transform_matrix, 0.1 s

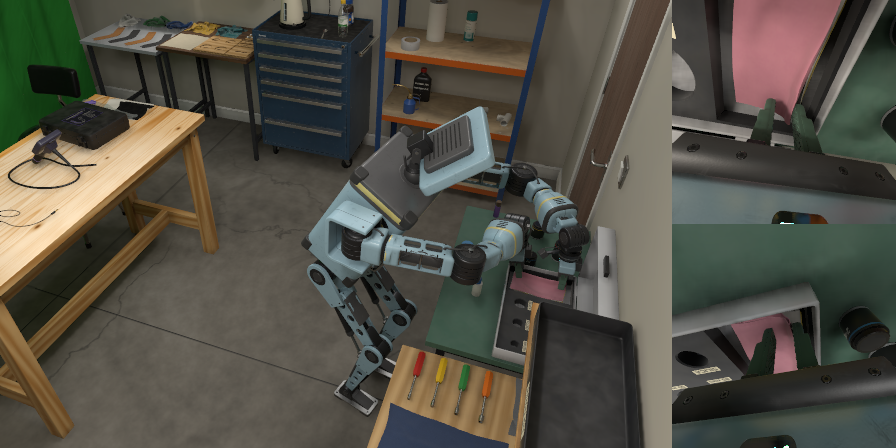R 493 159 862, 24 6 -97, -21 98 1, 22. L 634 182 862, 7 1 -100, -21 98 0, 22. Base. Camera 693 -1331 2192, -42 65 -63, 84 54 0
right matrix: -0.947 -0.215 0.238 0.493 -0.207 0.977 0.059 0.159 -0.245 0.007 -0.969 0.862; gripper: 0.022
left matrix: -0.976 -0.209 0.068 0.634 -0.208 0.978 0.013 0.182 -0.069 -0.002 -0.998 0.862; gripper: 0.022
base: 0.000 0.000 0.000

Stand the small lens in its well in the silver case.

right matrix: -0.947 -0.215 0.238 0.493 -0.207 0.977 0.059 0.161 -0.245 0.007 -0.970 0.866
left matrix: -0.975 -0.209 0.068 0.634 -0.209 0.978 0.013 0.184 -0.069 -0.002 -0.998 0.867
